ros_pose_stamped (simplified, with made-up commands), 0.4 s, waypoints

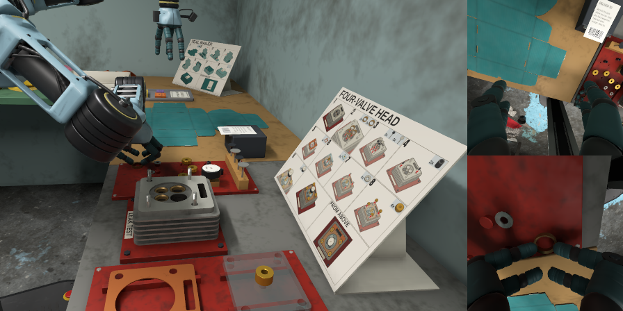R 362 -61 813, 10 18 -98, -87 49 0, 19, tips 18 -17 109, 19 18 109, -19 11 106, -19 -11 106. L 517 135 1090, 0 0 -100, 0 -100 0, 112, tips 19 66 131, 19 -66 131, -19 -66 131, -19 66 131. Base. Camera 155 -934 1213, 47 80 -38, 87 -48 7
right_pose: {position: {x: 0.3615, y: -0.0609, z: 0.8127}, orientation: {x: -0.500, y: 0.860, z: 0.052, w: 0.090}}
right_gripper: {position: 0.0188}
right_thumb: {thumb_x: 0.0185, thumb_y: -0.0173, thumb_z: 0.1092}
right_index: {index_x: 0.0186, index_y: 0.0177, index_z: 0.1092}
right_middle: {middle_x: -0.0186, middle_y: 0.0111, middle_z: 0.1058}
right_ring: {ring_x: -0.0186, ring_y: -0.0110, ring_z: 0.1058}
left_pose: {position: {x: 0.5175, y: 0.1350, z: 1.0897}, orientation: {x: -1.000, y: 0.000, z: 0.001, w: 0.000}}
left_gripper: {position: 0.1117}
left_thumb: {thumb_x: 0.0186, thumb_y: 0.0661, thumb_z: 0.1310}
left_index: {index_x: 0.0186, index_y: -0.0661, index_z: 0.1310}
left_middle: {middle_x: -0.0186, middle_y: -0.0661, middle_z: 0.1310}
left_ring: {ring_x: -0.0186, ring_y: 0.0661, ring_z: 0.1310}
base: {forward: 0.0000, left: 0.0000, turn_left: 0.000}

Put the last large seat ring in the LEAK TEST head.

right_pose: {position: {x: 0.3611, y: -0.0734, z: 0.8389}, orientation: {x: -0.517, y: 0.850, z: 0.054, w: 0.088}}
right_gripper: {position: 0.0041}
right_thumb: {thumb_x: 0.0184, thumb_y: -0.0116, thumb_z: 0.1068}
right_index: {index_x: 0.0186, index_y: 0.0096, index_z: 0.1050}
right_middle: {middle_x: -0.0186, middle_y: 0.0106, middle_z: 0.1052}
right_ring: {ring_x: -0.0186, ring_y: -0.0106, ring_z: 0.1053}
left_pose: {position: {x: 0.5179, y: 0.1351, z: 1.0895}, orientation: {x: -1.000, y: 0.000, z: 0.001, w: 0.000}}
